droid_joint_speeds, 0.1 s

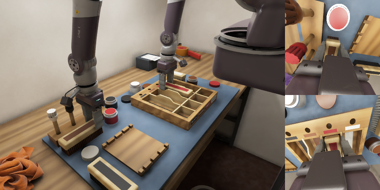R joints -14 55 33 83 0 9 13, 423 -100 869, 1 0 -100, 1 -100 0, 53. L joints 14 64 23 75 0 18 -103, 470 288 865, 0 0 -100, -100 -1 0, 45. Torso joints 868. Base. Camera -7 579 1276, 56 -66 -50, -77 -64 -2

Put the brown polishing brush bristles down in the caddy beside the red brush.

[0.00, -0.05, -0.01, 0.03, 0.00, 0.03, 0.01, 0.43, -0.01, -0.28, 0.01, 0.20, 0.00, 0.07, 0.01, 0.62, 0.000, 0.000, 0.000, 0.00]
